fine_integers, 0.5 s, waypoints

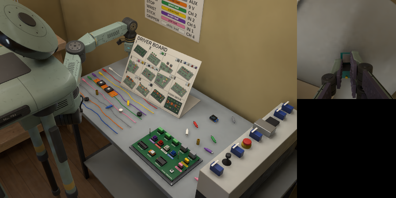R 809 290 39, 0 -1 -100, 85 52 0, 11. Base. Camera -127 -913 995, 51 58 -63, 74 -67 0
80899,28965,3949,15334,27348,-47,1096,0,0,0

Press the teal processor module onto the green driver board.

71160,28428,8410,20273,23899,6,13,-10,-6,0
